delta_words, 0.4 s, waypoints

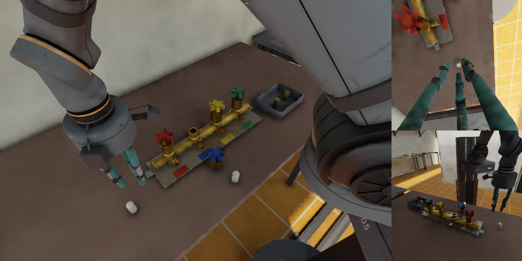R -170 407 237, 1 100 0, 91 -1 -41, 36. Base. Camera 552, -4 74 67, 100 6 0

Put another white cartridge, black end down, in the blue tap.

R left 31 down 62 near 25 ccw 2 B500500500
